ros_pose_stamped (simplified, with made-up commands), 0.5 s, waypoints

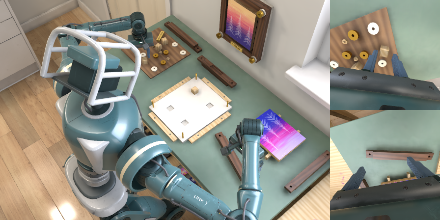R 366 -328 124, 0 1 -100, 0 100 1, 110. L 423 390 58, -1 0 -100, -86 50 0, 38. Base. Camera -148 -684 1261, 31 50 -81, 80 -60 -7
right_pose: {position: {x: 0.3663, y: -0.3282, z: 0.1238}, orientation: {x: 0.000, y: -1.000, z: -0.003, w: 0.001}}
right_gripper: {position: 0.1100}
left_pose: {position: {x: 0.4226, y: 0.3902, z: 0.0576}, orientation: {x: 0.498, y: -0.867, z: 0.001, w: 0.003}}
left_gripper: {position: 0.0378}
base: {forward: 0.0000, left: 0.0000, turn_left: 0.000}

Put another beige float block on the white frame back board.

right_pose: {position: {x: 0.3661, y: -0.3280, z: 0.1239}, orientation: {x: 0.000, y: -1.000, z: -0.003, w: 0.001}}
left_pose: {position: {x: 0.4257, y: 0.3883, z: 0.0355}, orientation: {x: 0.497, y: -0.868, z: 0.000, w: 0.003}}
base: {forward: -0.0001, left: -0.0001, turn_left: 0.000}
